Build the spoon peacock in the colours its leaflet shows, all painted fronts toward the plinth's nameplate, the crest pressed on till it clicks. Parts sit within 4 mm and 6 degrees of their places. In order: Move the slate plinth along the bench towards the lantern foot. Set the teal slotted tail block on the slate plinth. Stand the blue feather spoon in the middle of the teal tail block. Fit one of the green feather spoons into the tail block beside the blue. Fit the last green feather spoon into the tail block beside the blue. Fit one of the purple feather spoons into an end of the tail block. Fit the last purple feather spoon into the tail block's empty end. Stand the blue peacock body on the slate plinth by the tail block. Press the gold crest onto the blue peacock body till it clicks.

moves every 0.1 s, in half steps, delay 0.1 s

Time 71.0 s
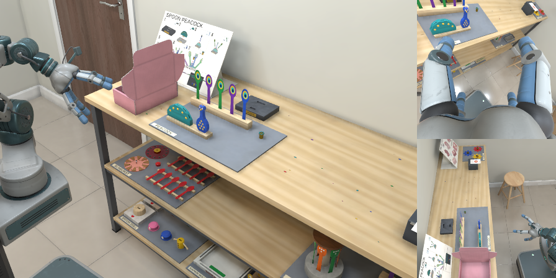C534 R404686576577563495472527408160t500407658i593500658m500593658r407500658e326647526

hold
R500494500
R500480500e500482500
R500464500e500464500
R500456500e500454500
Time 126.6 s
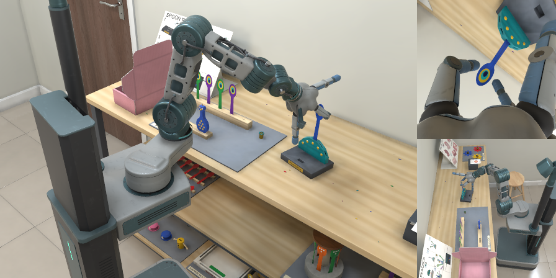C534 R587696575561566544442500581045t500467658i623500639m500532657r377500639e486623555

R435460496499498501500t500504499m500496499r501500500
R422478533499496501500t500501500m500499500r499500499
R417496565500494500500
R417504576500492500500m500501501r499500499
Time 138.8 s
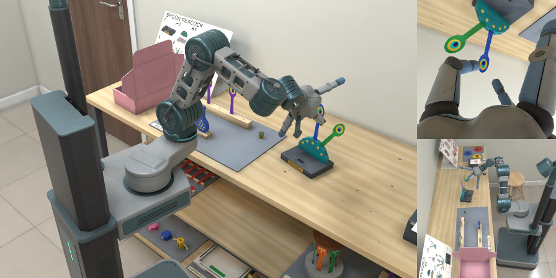C534 R577687566544559568444460572043t500469658i624500638m500531658r376500638e494627542

R424484580491494495500
R423490581493496496500
R423496581493496496500
R423500581493496493500
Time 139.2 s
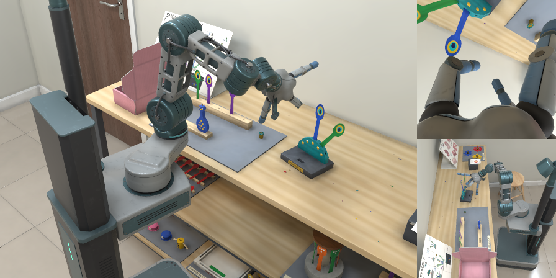C534 R561684583544560566439466572043t500469658i624500638m500531658r376500638e475622556

R422502580491496495500
R422500580491496495500
R423500581491494495500
R424502580493496493500
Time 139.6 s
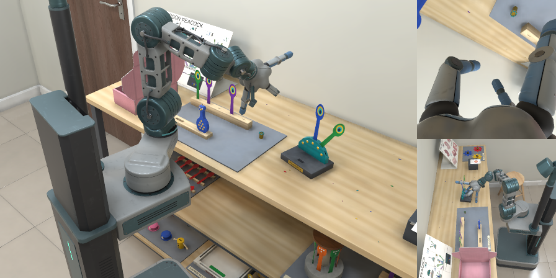C534 R544684601546562564436473572043t500469658i624500638m500531658r376500638e454621566

R424502580493496493500
R422500580493496493500
R422500580491496495500
R422502580491496495500
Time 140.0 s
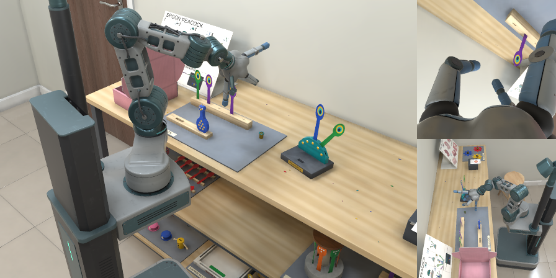C534 R528684618547563562432480571043t500469658i624500638m500531658r376500638e434622566

R423502581493496493500
R423508581493496493500
R423512579493498493500e494490478
R424518580493498493500
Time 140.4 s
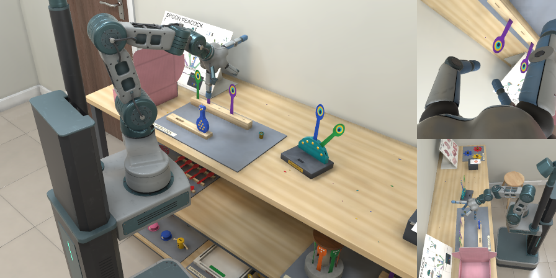C534 R512685635547564560429487570043t500469658i624500638m500531658r376500638e425622556

R423524579493496493500
R426530578493496493500
R429534576494498495500
R430534571494498495500
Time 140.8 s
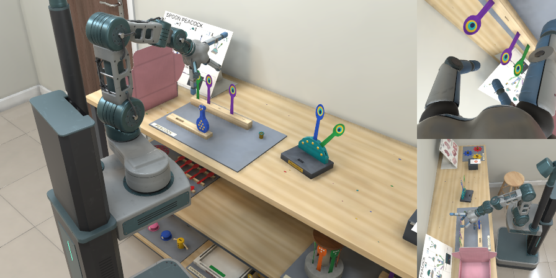C534 R496690652549565558427494568043t500469658i624500638m500531658r376500638e427621558

R438532565496496493500
R452526551497496494500
R467518535497498497500
R484510517
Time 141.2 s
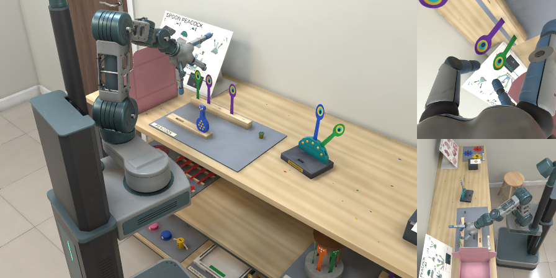C534 R483697665550565556426499567043t500469658i624500638m500531658r376500638e427622569

hold
R500500500
hold
R501502501
R506520505
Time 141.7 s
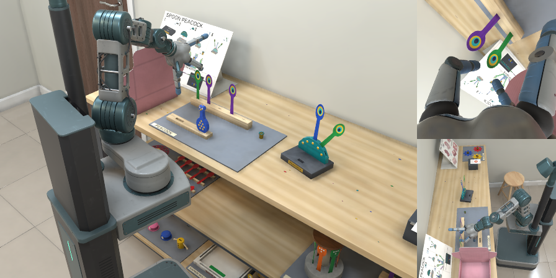C534 R481698667550566556426500567043t500469658i624500638m500531658r376500638e427623571

R510538510499500501500
R510546510
R507544507
R504536504
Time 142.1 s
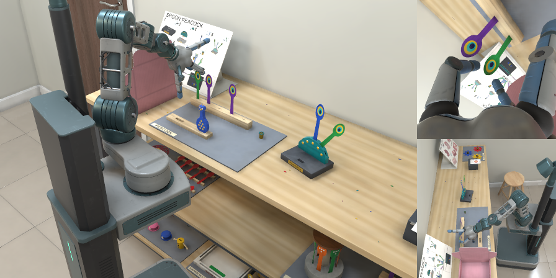C534 R483705669550566555426500567043t500469658i624500638m500531658r376500638e429624576

R504528504
R503516503
hold
hold
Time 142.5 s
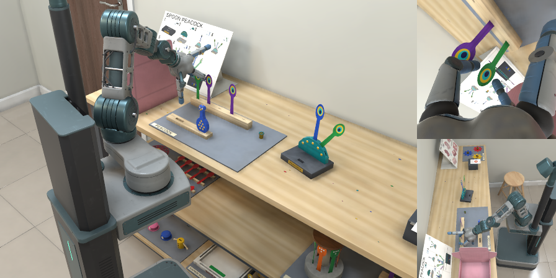C534 R483711670550566556426500567043t500469658i624500638m500531658r376500638e430625580

hold
Rt500507500m500493500
Rt500503499m500497499
Rt500506498i499500501m500492497r502500501
Rt500506500i500500499m500495500r500500499
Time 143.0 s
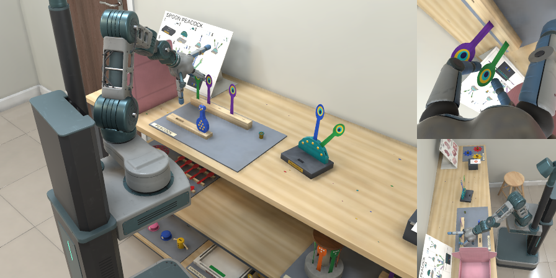C534 R483711670550566556426500567035t500473658i624500638m500528658r376500638e430625580

Rt500502501m500499501
Rt500501499i499500500m500497499r500500501
Rt500503497i497500503m500491496r502500502
Rt500504497i495500505m500491495r506500505
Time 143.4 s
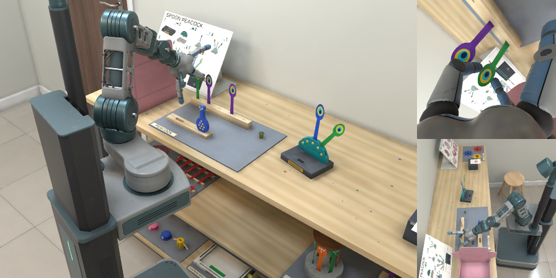C534 R483711670550566556426500567033t500475658i623500638m500527658r376500638e430625580

Rt500506498i494500505m500491497r507500506
Ri493500505r507500505
Ri493500505r507500505
Ri493500505r507500505
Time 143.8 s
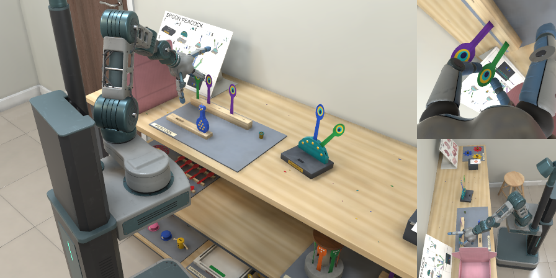C534 R483711670550566556426500567031t500475657i617500644m500525657r383500644e430625580

Ri493500505m500491496r507500505
R501496499i493500505r507500505
R501476499i493500504r507500504
R501450499i493500504r507500504
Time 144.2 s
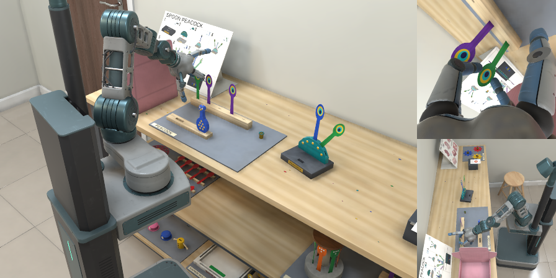C534 R483711670550566556426500567031t500475657i609500649m500525657r391500650e430625580

R498428490i492500504r508500504e482490458
R498422473497502500500
R508444445496502496500i494500503r505500503
R529476423493504493500
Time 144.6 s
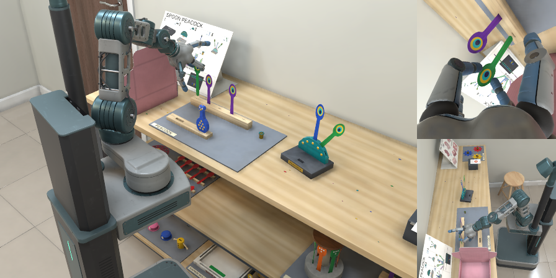C534 R483697667550567555426500567031t500475657i601500654m500525657r399500654e427623571

R553496415491504492500
R568498419491506492500
R578498423490506490500
R580498424490506490500
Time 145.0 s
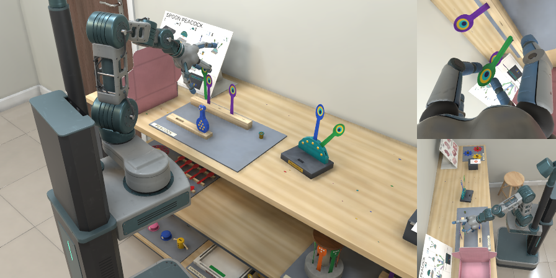C534 R493694651555566550428508569031t500475657i597500656m500525657r402500656e426621561

R578496423490506490500
R577496424490506490500
R577496424490506490500
R577498424490506490500
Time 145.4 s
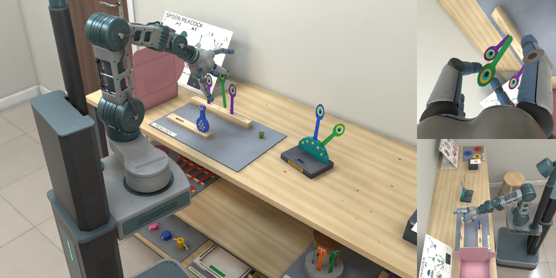C534 R509693634562566543431518571031t500475657i597500656m500525657r402500656e426621557

R577496424490506490500
R578496423490506490500
R578496423490506490500
R577496424491506492500
